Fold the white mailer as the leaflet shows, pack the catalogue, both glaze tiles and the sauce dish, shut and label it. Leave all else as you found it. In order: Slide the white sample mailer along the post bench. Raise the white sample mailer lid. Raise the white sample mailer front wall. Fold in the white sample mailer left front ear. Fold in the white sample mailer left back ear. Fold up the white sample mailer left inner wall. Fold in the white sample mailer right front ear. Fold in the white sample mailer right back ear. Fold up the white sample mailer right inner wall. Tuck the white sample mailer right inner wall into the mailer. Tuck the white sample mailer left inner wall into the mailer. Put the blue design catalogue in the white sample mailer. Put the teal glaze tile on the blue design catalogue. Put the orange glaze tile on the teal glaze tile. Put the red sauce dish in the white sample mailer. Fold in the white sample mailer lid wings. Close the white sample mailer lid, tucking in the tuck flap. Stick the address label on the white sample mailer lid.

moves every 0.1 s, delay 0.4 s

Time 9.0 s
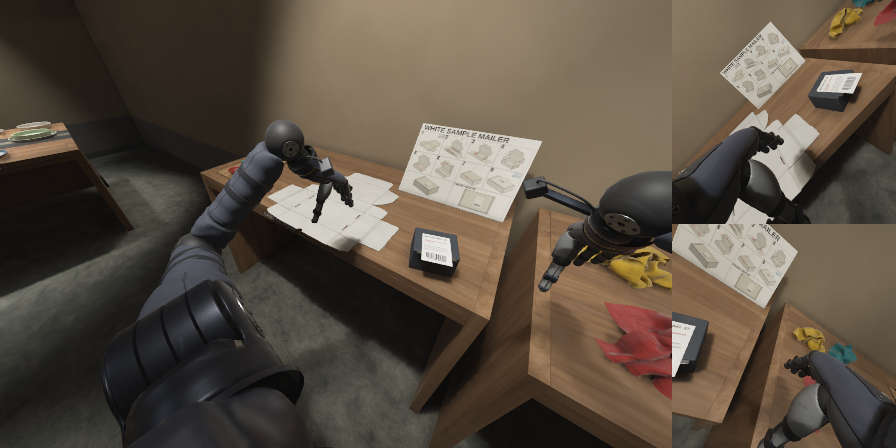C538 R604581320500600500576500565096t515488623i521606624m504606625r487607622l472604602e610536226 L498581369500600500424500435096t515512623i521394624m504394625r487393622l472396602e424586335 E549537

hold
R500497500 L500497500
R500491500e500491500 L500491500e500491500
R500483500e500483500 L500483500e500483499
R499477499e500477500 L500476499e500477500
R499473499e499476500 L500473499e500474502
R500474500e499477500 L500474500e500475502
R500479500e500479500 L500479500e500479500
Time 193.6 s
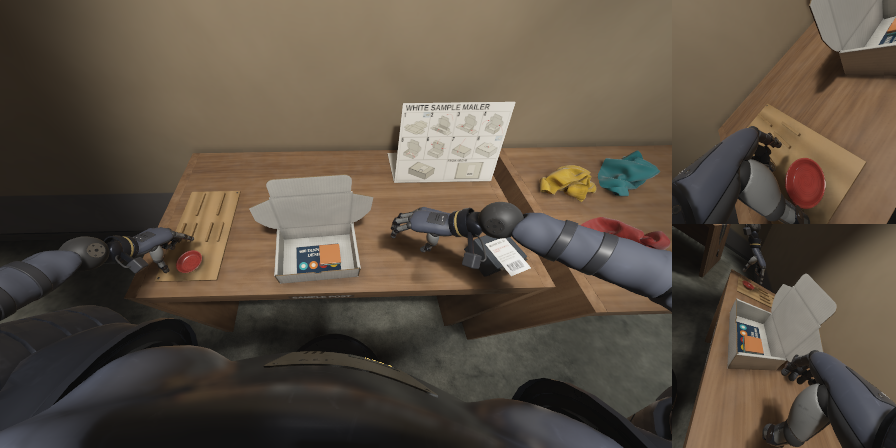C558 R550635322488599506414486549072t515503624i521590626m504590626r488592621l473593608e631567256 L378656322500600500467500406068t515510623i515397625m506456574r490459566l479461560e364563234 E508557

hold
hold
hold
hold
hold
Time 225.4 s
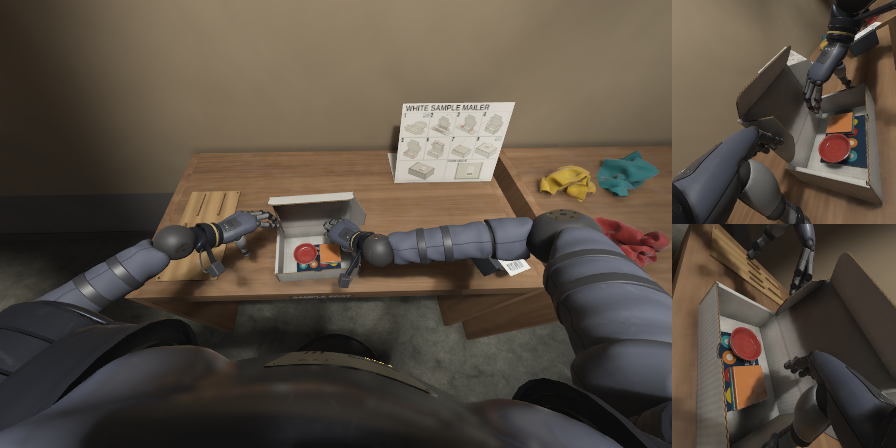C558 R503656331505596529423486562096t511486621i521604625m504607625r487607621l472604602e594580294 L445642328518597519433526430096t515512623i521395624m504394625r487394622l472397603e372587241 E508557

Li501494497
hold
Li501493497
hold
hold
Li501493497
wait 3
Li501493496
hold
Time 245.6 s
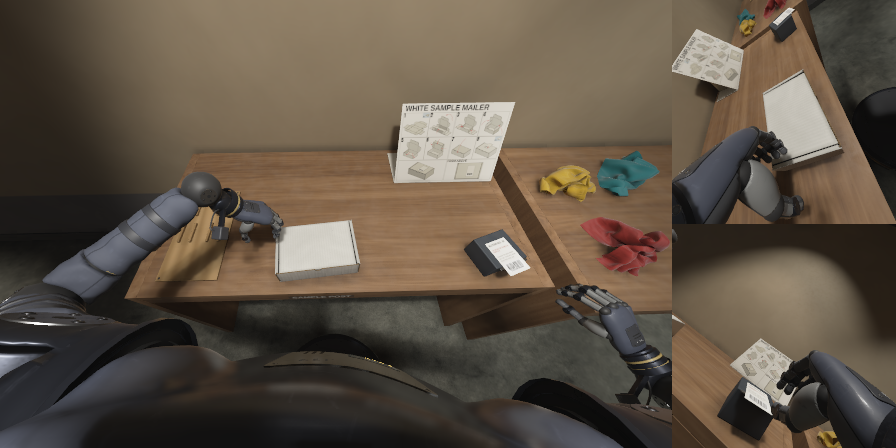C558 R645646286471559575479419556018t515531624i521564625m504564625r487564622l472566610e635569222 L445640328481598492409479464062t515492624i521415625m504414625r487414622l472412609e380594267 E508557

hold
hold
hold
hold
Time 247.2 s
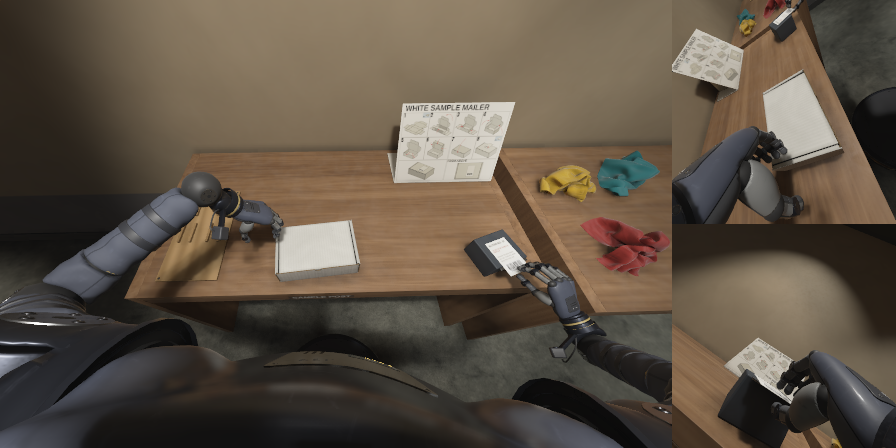C558 R638659308470551581483414548018t515531624i521564625m504564625r487564622l472566610e625592235 L445640328481598492409479464062t515492624i521415625m504414625r487414622l472412609e380594267 E508557

hold
hold
R500499499
hold
hold
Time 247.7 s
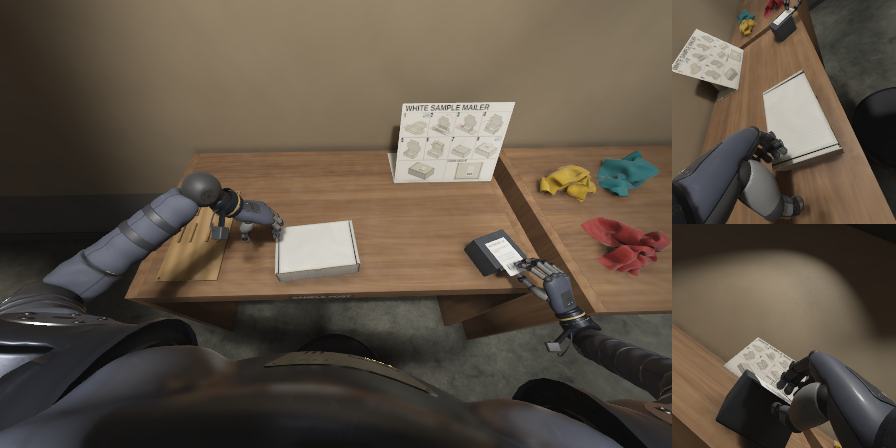C558 R638659310470551581483414548018t515531624i521564625m504564625r487564622l472566610e625592236 L445640328481598492409479464062t515492624i521415625m504414625r487414622l472412609e380594267 E508557

hold
Rt500506500i500496500m500496500r500495500l500494500
hold
Ri500496500m500496500r500495500l501494500
Rt500505500i500496500m500496500r500495500l501494500
Rt500505500i500496500m500496500r500495500l500494500
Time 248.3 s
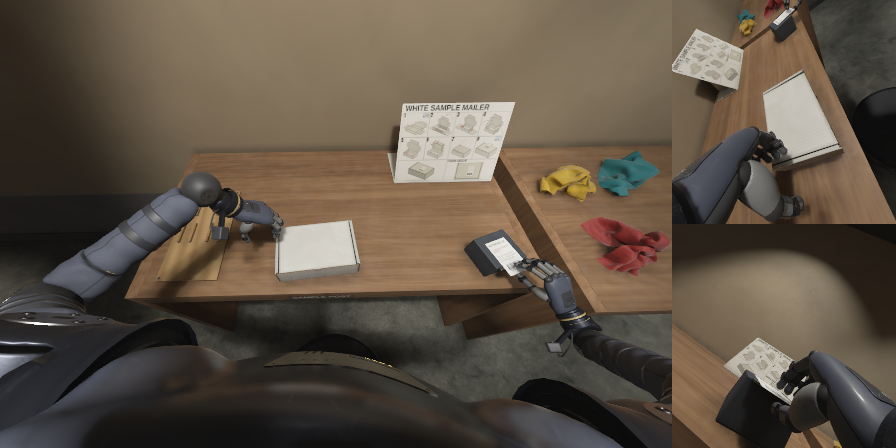C558 R638659310470551581483414548018t515531624i521564625m504564625r487564622l472566610e625592236 L445640328481598492409479464062t515492624i521415625m504414625r487414622l472412609e380594267 E508557

Rt500505500i500496500m500496500r500494500l500494500
Rt500505500i500496500m500496500r500495500
Rt500501500m499500500r500499500
Rt501515495i500494498m500497499r501497499
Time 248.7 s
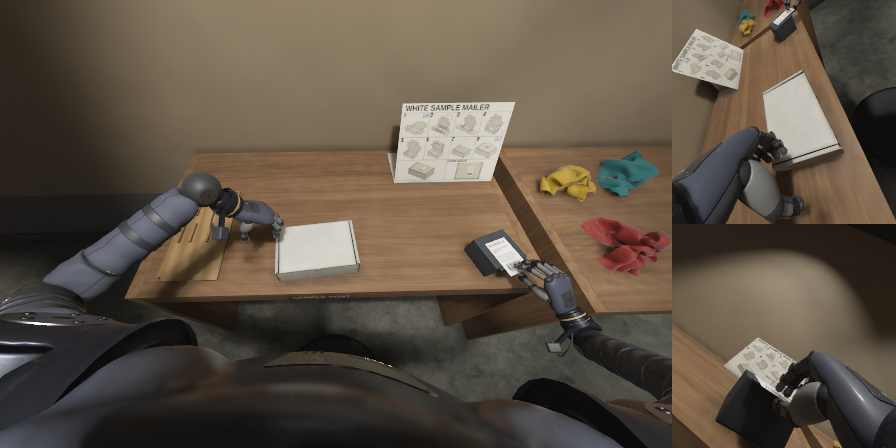C558 R638659310470551581483414548007t515537625i521559625m504559625r487558622l473559610e625592236 L445640328481598492409479464062t515492624i521415625m504414625r487414622l472412609e380594266 E508557

Rt503527487i499488494m500494496r501495498
Rt505535481i499483492m501491495r501493497
Rt505532482i499483492m501490495
Rt504531483i498482492r501492496
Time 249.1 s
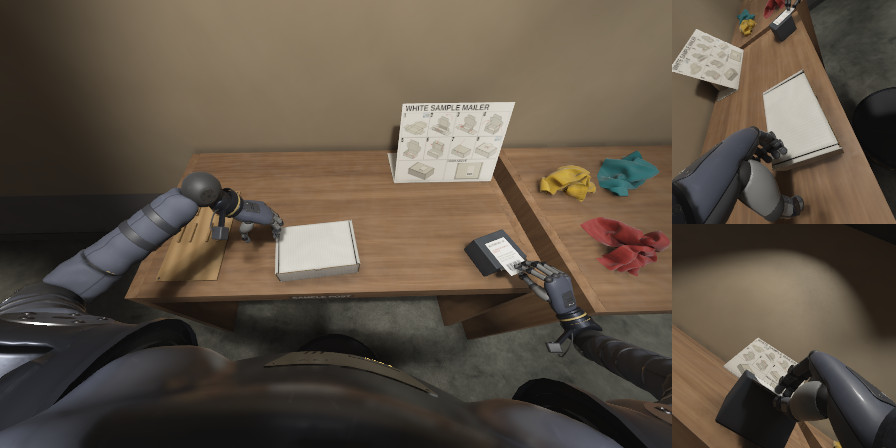C558 R638659310470551581483414548002t515539625i521556626m504556626r487554623l472553610e625592236 L445640328481598492409479464062t515492624i521415625m504414625r487414622l472412609e380594267 E508557

hold
hold
R501494495497500500500 L496493511500505502500
R503484490495500499500 L493488521499508503500
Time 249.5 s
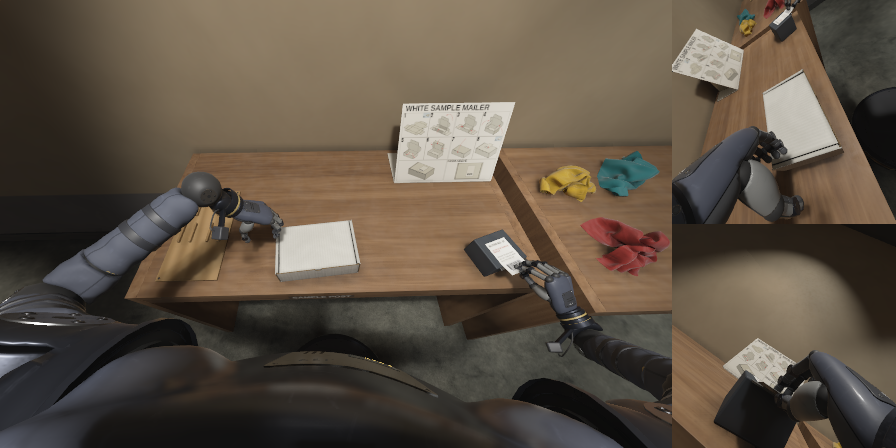C558 R638659310471550581482414547000t516544623i524555625m505555625r487554622l472553610e626592236 L446640328481598492409479464062t515492624i521415625m504414625r487414622l472412609e380594267 E508557

R506472482494500498500 L495490517499506502500
R507464477494500498500t504531483i493484492r501496499
R507458474494500498500t505529484m500487494r500500501 L500499499
R502458476494500498500
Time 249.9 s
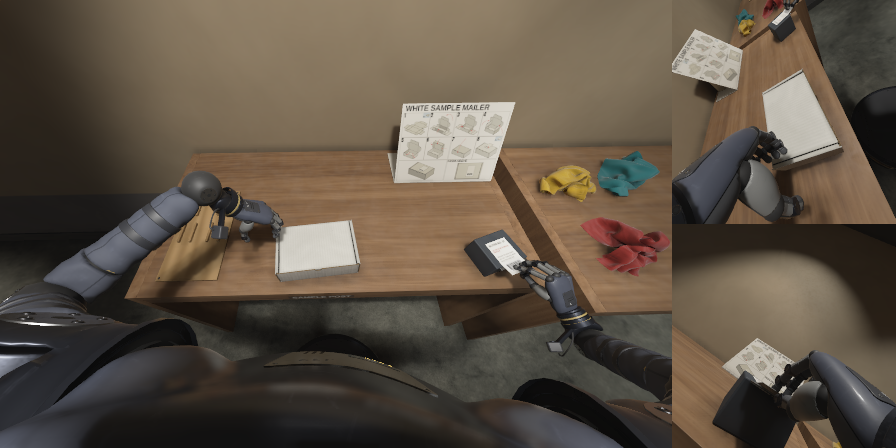C558 R638657310471551581483414548000t516544624i527553625m505555625r487552621l472553610e627590235 L445639329479598492408478466062t515492624i521415625m504414625r487414622l472412609e381594268 E508557

R484469489t509528485i500484492m500487493
R465483503498501500500
R452493513499502500500
R447496516500502500500t512528485r500501500
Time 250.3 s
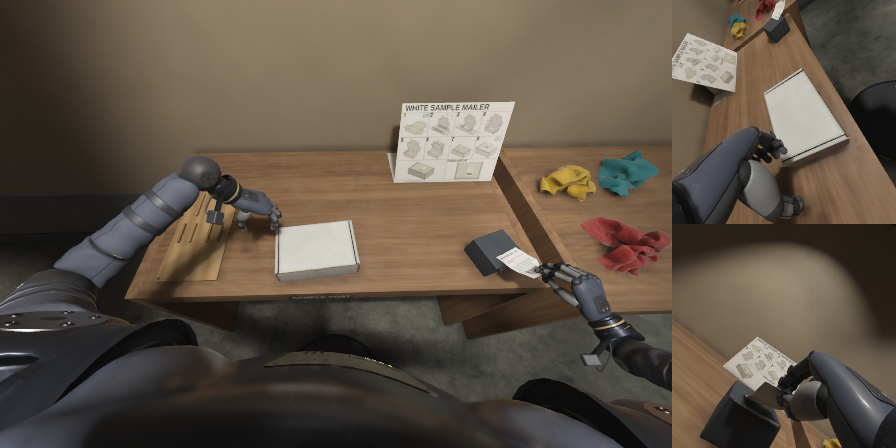C558 R641644301473559576481419555000t512546623i519554625m505557626r488547620l472553610e636568225 L443636334477597493407476471062t515492624i521415625m504414625r487414622l472412609e382594273 E508557

R444498517500502500500
R443498518500503500500
R443498518t512528485i503484493r500499500
R444498518500502501500
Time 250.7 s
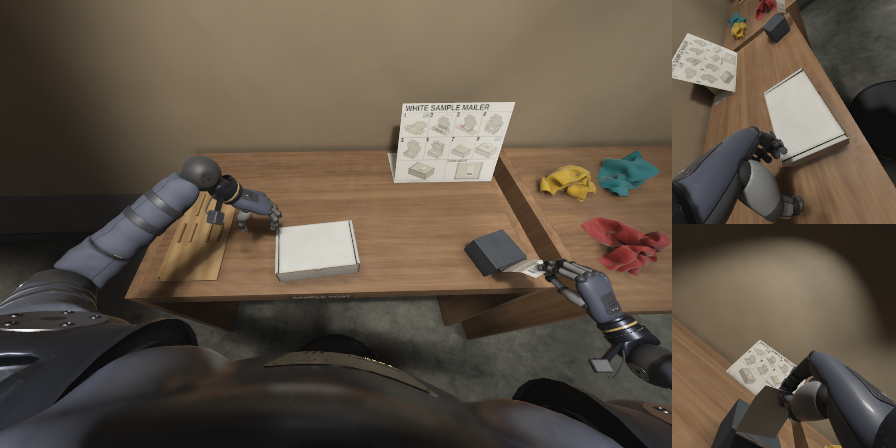C558 R629635300475562574480422559000t510546622i516554624m505557625r488547620l472553610e638554219 L443637334477597493407476471062t515492624i521415625m504414625r487414622l472412609e382594272 E508557

R444498518500503500500e498520513
R444498517500503500500
R444498518501502500500t510527485i497483492m499486493r500501500
R444499517500502500500
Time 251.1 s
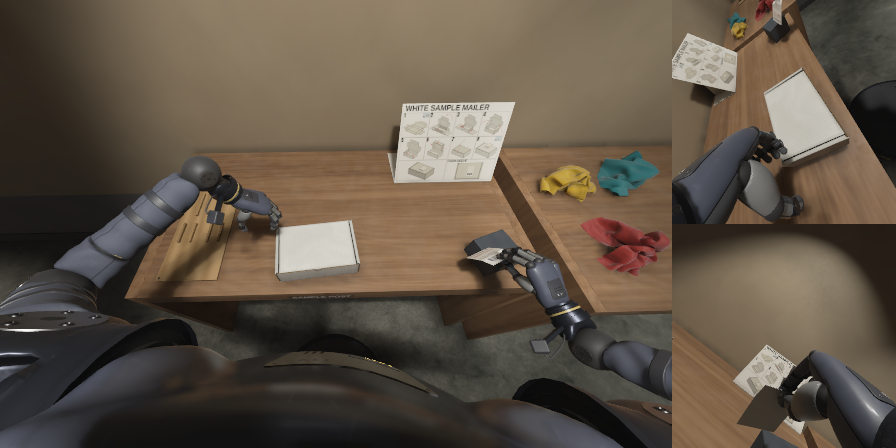C558 R605634308478562575483422560000t511546623i519554624m505557625r488548620l472553610e638557220 L443636334477597493407476471062t515492624i521415625m504414625r487414622l472412609e382594273 E508557

R444498518500503500500
R444498518500503499500i503482492m500490494r500499500
R444498518500503499500e480541529
R444498517500503500500e475541531
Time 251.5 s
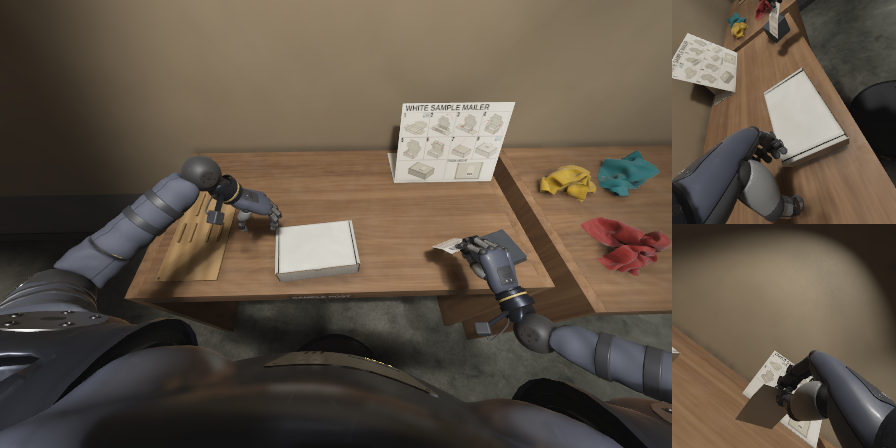C558 R581633316481562576486422560000t514546623i521554625m505556625r488547620l472553610e636567226 L443636334477597493407476471062t515492624i521415625m504414625r487414622l472412609e382594272 E508557

R444498517500502500500i503481491m502491495r500501500e470541531
R444498518500502500500e465539531
R444498518501503499500t506527485i500480490
R444498517501503499500t500527486r500499500
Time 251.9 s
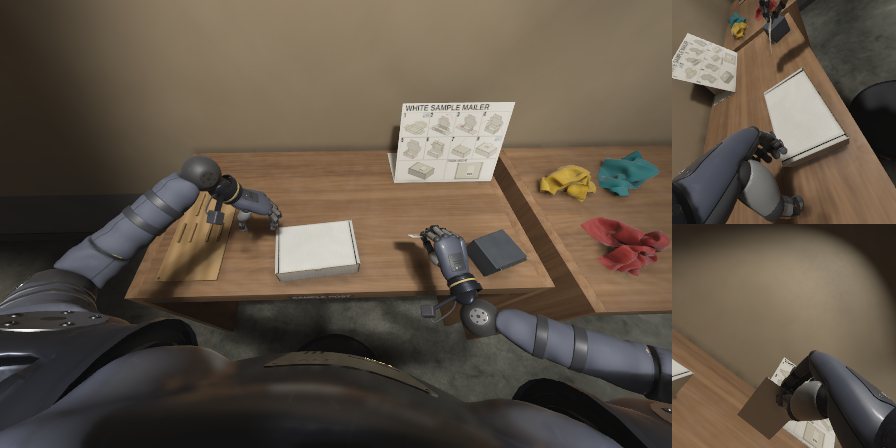C558 R557632323484562577488422561000t514546623i516555625m503554624r488547620l472553610e629584237 L443636334477597493407476471062t515492624i521415625m504414625r487414622l472412609e382594273 E508557

R444499513500502500500
R445500509500502500500e452526524
R445502500t500524487i502478490m500495497r500501500e451524519
R445503492e451522511
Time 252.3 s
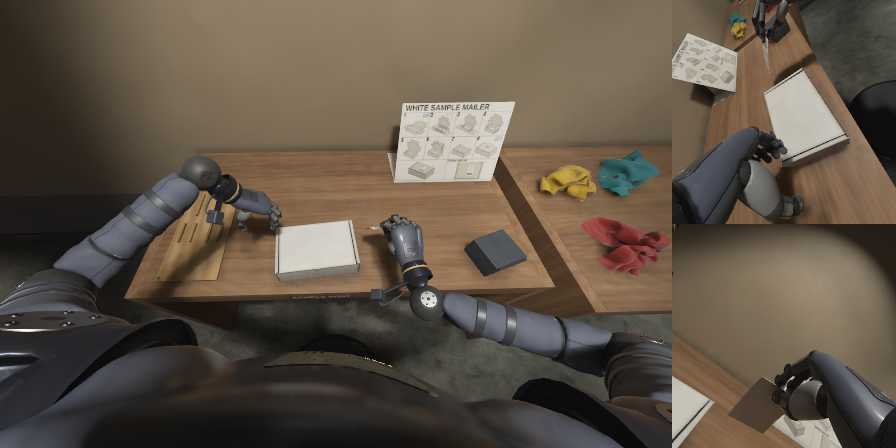C558 R532632331488562578490422561000t521546623i526555625m505554624r488548620l472553610e614602250 L443636334477597493407476471062t515492624i521415625m504414625r487414622l472412609e382594272 E508557

R445505486e450520505
R449506484t497523487i500477489m500495498r500499500e453516502
R468504488
R489501496t496523488
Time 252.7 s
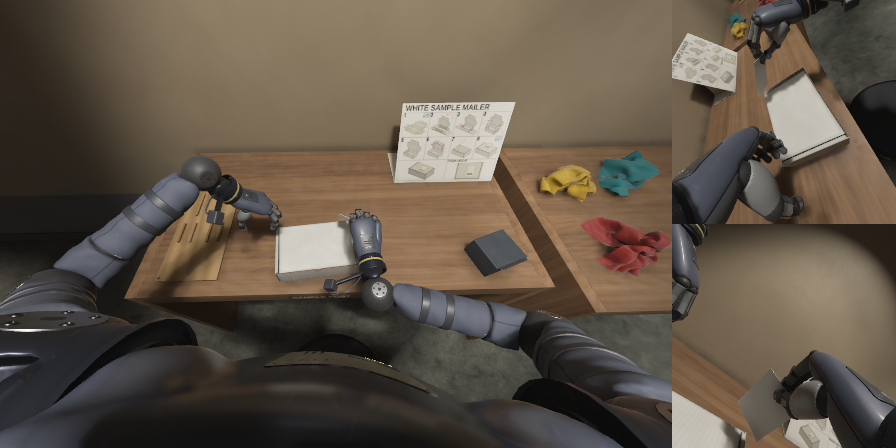C558 R509632335490562578492421561000t520548623i518557625m505551623r488547620l472553610e593614260 L443636334477597493407476471062t515492624i521415625m504414625r487414622l472412609e382594272 E508557

R500500500t496523488r500501500
hold
Rt495523487
Rr500499500
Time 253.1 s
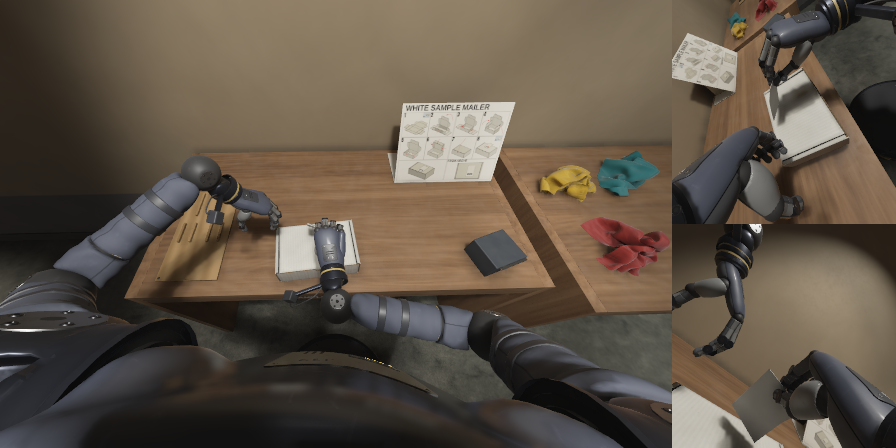C558 R489634329490562578492421561000t520547623i519557625m504551623r488547620l472553610e576621261 L444636334477597493407476471062t515492624i521415625m504414625r487414622l472412609e383594273 E508557

L499499499
Rt494523487i501476488 L499499499
Rr500501500
hold
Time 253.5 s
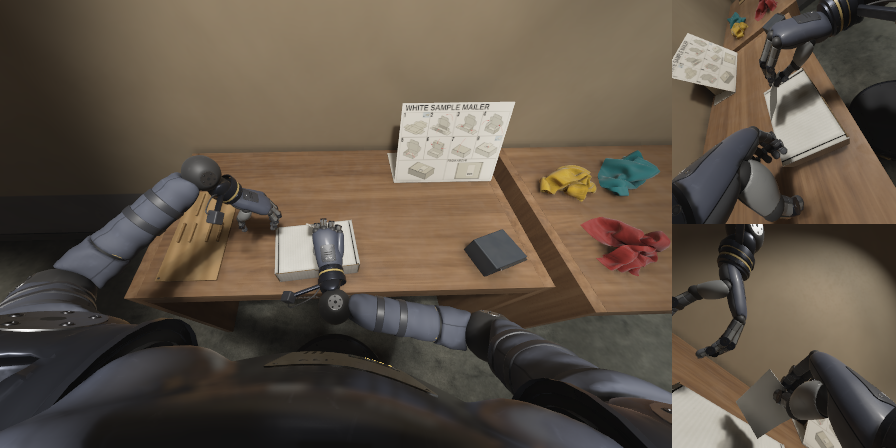C558 R488634329490562578492421561000t520547623i519557625m504551623r488548620l472553610e575621261 L443636334477597493407476471062t515492624i521415625m504414625r487414622l472412609e382594272 E508557

Rt493523487m500496497
Rr500499500
R501501500500498498500t492523487
R502502501502493494500
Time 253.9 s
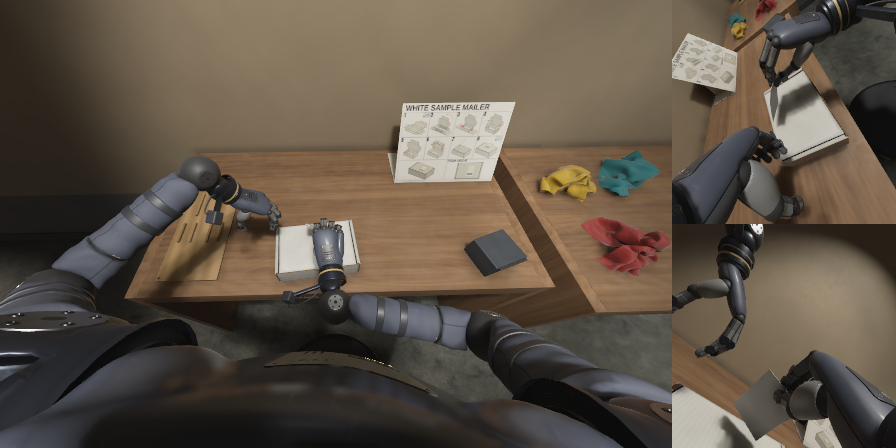C558 R488634329490562578492421561000t519547623i519557625m504551623r488547620l472553610e575621261 L443636334477597493407476471062t515492624i521415625m504414625r487414622l472412609e382593272 E508557

R502502501504489492500t492522488r500501500
R503502501504488491500
R502502501504487490500
R502503501504487490500t491522488m501494497r500499500
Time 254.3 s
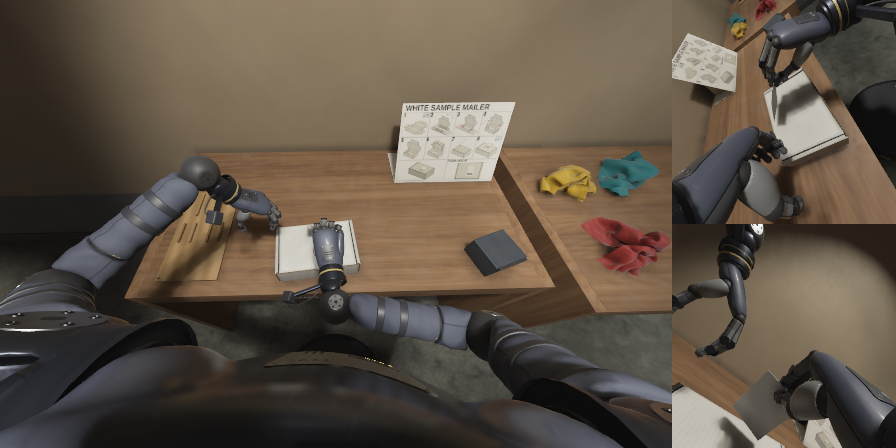C558 R489634329490562578490422561000t519547623i519557625m504552623r488547620l472553610e576620261 L443636334477597493407476471062t515492624i521415625m504414625r487414622l472412609e382593272 E508557

R502503501504488491500
R502502502504488491500
R502502501503490492500t490522487r500501500
hold
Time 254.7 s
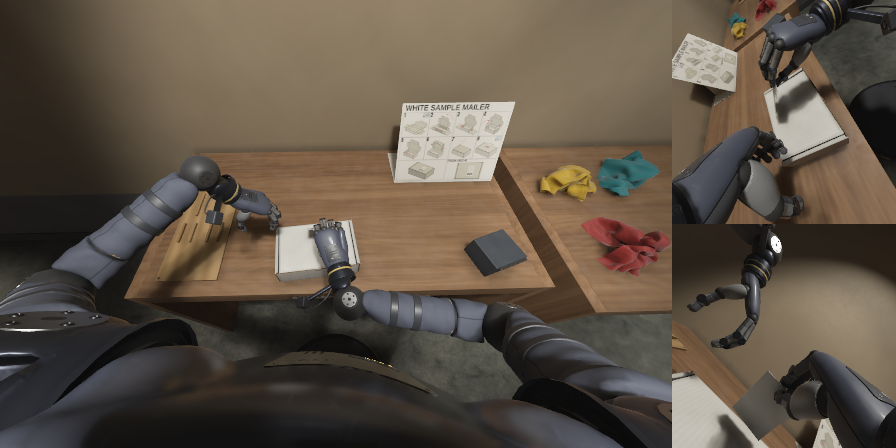C558 R489635330485559579470421553000t518547623i519557625m504553623r488548620l472553610e584616265 L443636334477597493407476471062t515492624i521415625m504414625r487414622l472412609e382593272 E508557

hold
hold
R500507500499503505500r501499500
R500514499498506508500e490510493
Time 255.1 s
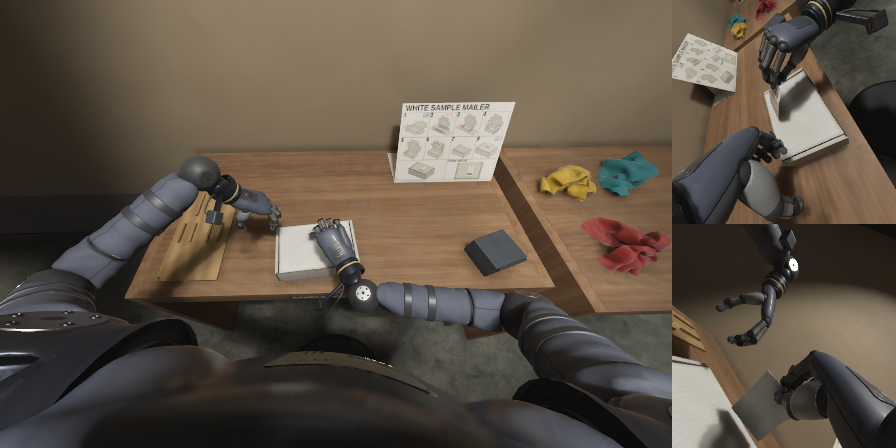C558 R490636330479557579451424542000t518547623i519556625m504553623r488547620l472553610e591611268 L443636334477597493407476471062t515492624i521415625m504414625r487414622l472412609e382593272 E508557

R501517495499505506500
R501517490
R502517489499501501500
R502515490497501500500
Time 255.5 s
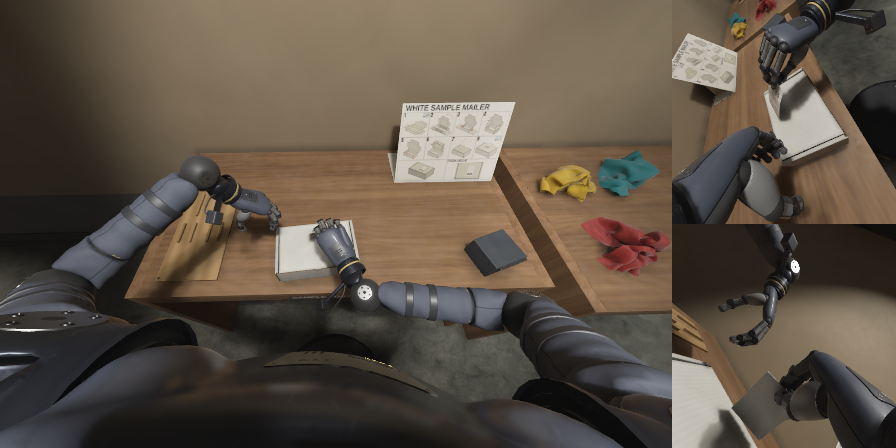C558 R490637330478557579453423543000t518546623i519556625m504553624r488548620l472553610e590611268 L443636334477597493407476471062t515492624i521415625m504414625r487414622l472412609e382593272 E508557

R501514492497500499500
R501514492497500499500
R501513494497500500500
R501511495497500500500
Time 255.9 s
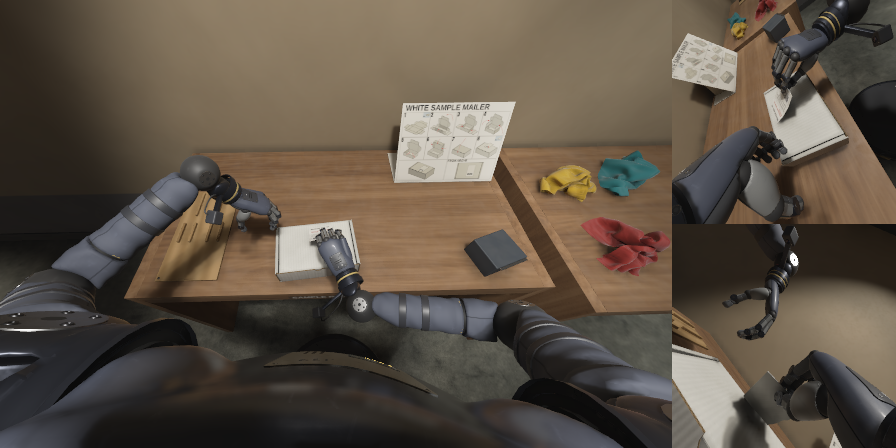C558 R490644327479557579459421546000t518546623i519556625m504553624r489547620l472553610e588615264 L443636334477597493407476471062t515492624i521415625m504414625r487414622l472412609e382593272 E508557

R500507497
R500503499499500500500
R500500500
hold
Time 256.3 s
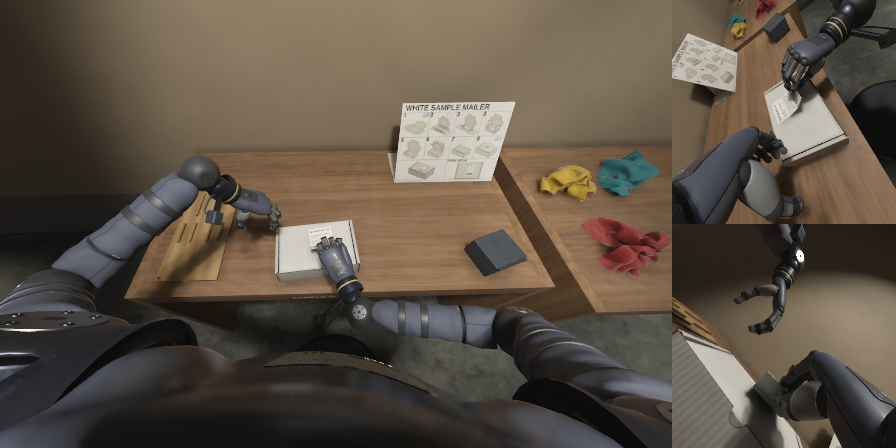C558 R491650324479561577459423550000t518546623i519556625m504553624r489547620l472553610e587616262 L443636334477597493407476471062t515492624i521415625m504414625r487414622l472412609e382593272 E508557

L504501501
R499500499500501500500 L523506504
R499500499500503500500 L544511508
R499500499500503500500 L555515510
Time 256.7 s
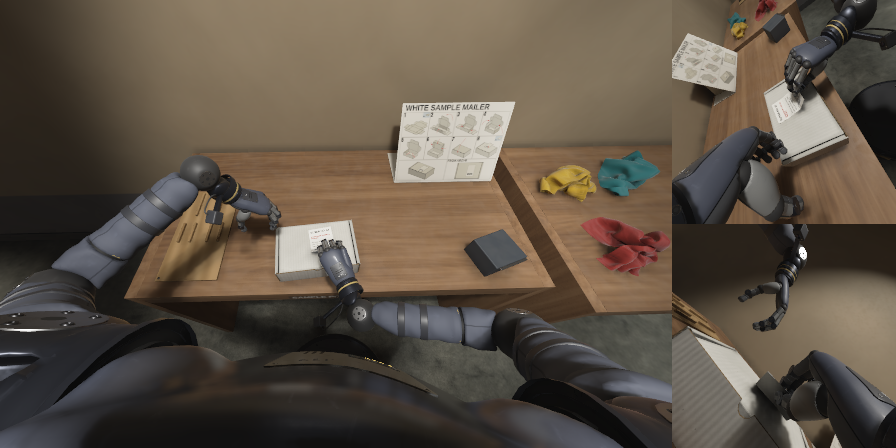C558 R491652323479562576459424551000t517546623i519556625m504553624r489547620l472553610e587616261 L443636334477597493407476471062t515492624i521415625m504414625r487414622l472412609e382593272 E508557

R499499499500503500500 L556519509
R498499498500503500500 L553523507
R498500498500503500500 L548524506
L530515503
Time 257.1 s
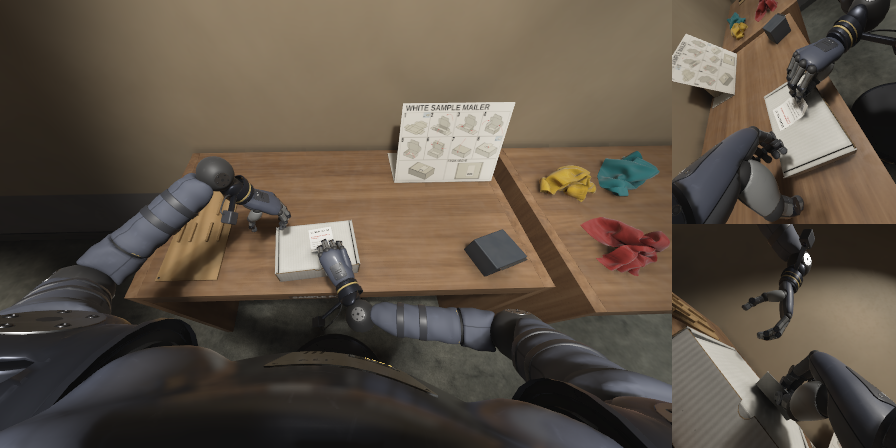C558 R491652323481562576460424552000t517546623i519556625m504553624r489547620l472553610e587617261 L453639335478597493407476471062t515492624i521415625m504414625r487414622l472412609e389598277 E508557

R499500499 L510505501501500500500
L500500500
hold
hold
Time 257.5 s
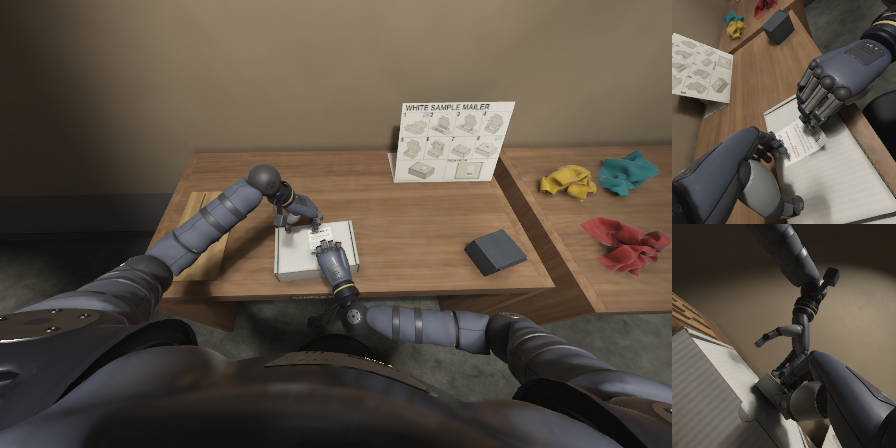C558 R490652322484562577462424554000t517546623i519556625m504553624r489547620l472553610e584618259 L475648339477597492407476471062t515492624i521415625m504414625r487414622l472412609e406607285 E508557

hold
L499504500
L498509500
L498511499
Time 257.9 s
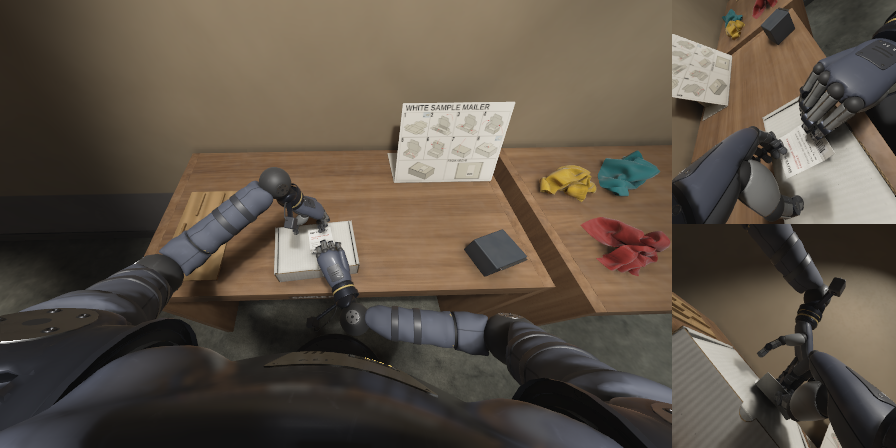C558 R490652322485562577463424554000t517546623i519556625m504553624r489547620l472553610e584619259 L478649339477597493407476471062t515492624i521415625m504414625r487414622l472412609e408608286 E508557

L498511499500501500500
L498511500
L498510500
L498510500
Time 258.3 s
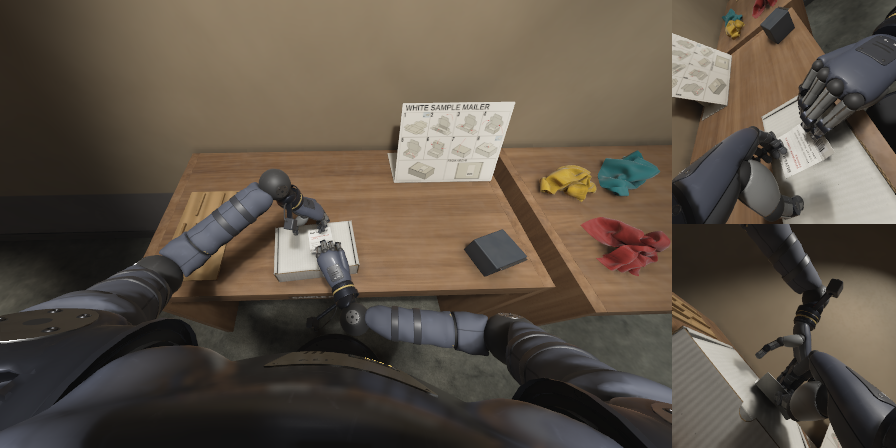C558 R490652322484562577463424554000t517546623i519556625m504553624r489547620l472553610e584619259 L477651339477597493407476471062t515492624i521415625m504414625r487414622l472412609e408609285 E508557

Li500497500
hold
Li500495501m499497501
hold
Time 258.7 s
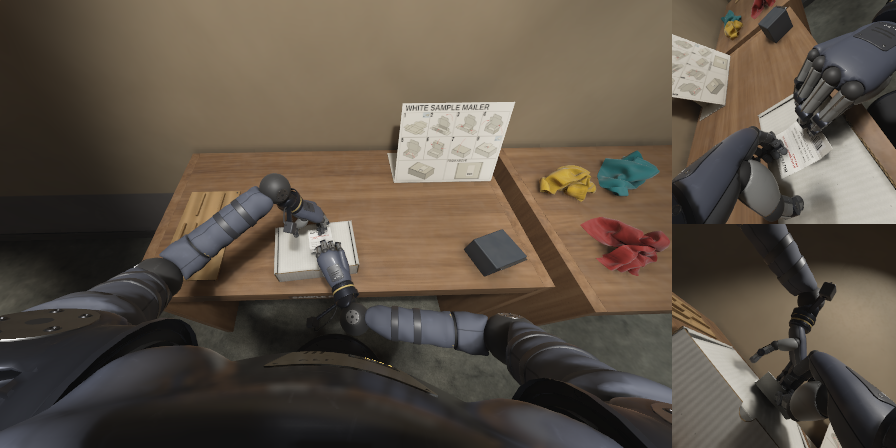C558 R490652323484562577463424554000t517546623i519556625m504553624r489547620l472553610e584619260 L477654340478597494407477472060t515492624i521417625m504416625r487414622l472412609e408609285 E508557

Li500494501m499496502
Li500493500
Lm500496501
L497509499i500492500m500495501
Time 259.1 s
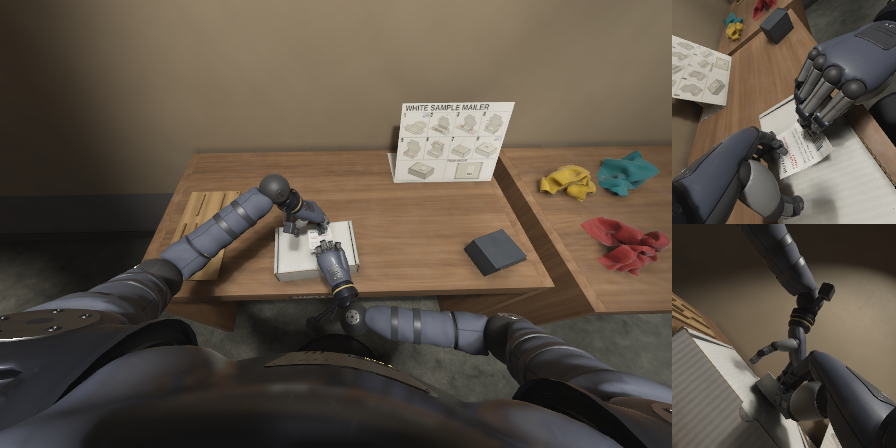C558 R490652323484562577463424554000t517546623i519556625m504553624r489547620l472553610e584619260 L478654340479598494406478472059t515492624i521418625m504417624r487414622l472412609e408609285 E508557

Li500491500
Rt496517492i500482492m500496498
R500499501500499499500t497506498i500494498m500498500 Li500491500
R500498502500498499500t500499500i501501500m500501500r500501500l500501500e504496506 Li500490500m500495502
R501498503499497500500t500498500i501502500m500502500r500503500l500503500
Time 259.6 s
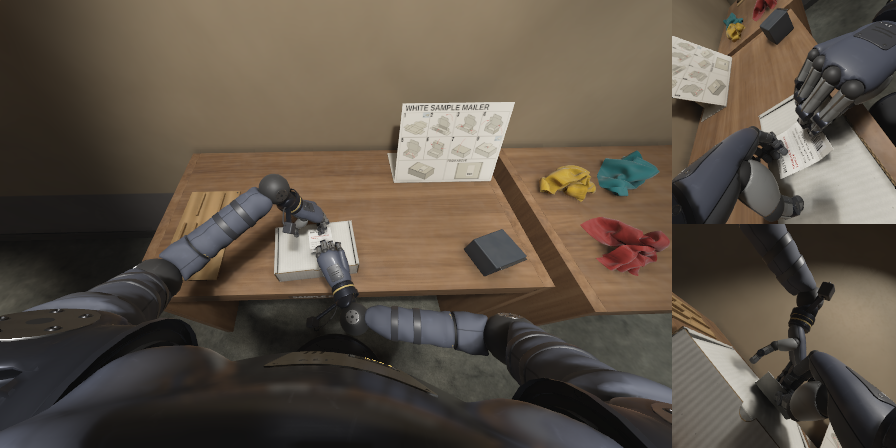C558 R490652323485562577463424554000t517546623i519556625m504553624r489547620l472553610e584619260 L478654340479598495406479472060t515492624i521417625m504416625r487414622l472412609e408609285 E508557

R501499504499497500500t500497500i501503500m500504500r500504500l500504500
R502499504500497500500t500496500i500504500m500505500r500505500l500505500 Li500490500
R502499503t499490500i501505500m500505500r500509501l500507500 Lm500495501
R501499503500499500500t497487501i502502500m500504501r499509501l500506500 Li499489499
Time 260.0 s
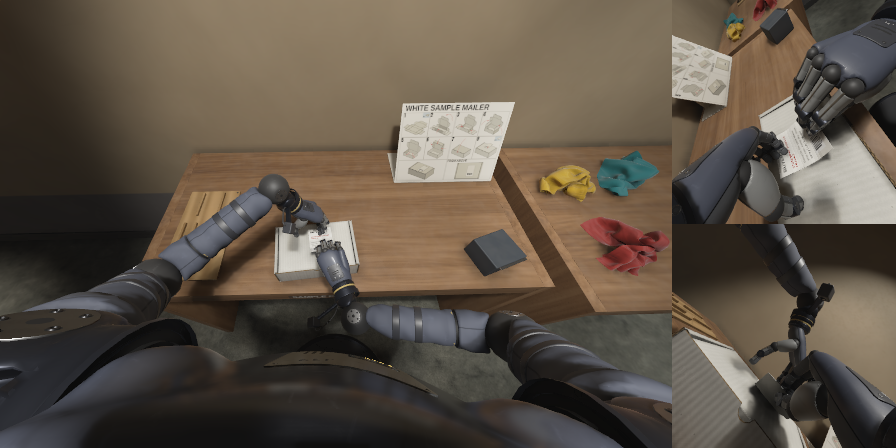C558 R490652323483562577461424553000t517545623i519557625m504554624r489548620l472553610e585618261 L477654340479598495406479472061t515492624i521416626m504415625r487414622l472412609e408609285 E508557

R501500503t496487501r499508501l500505500
Rt496490501
R501501502t496493501
hold
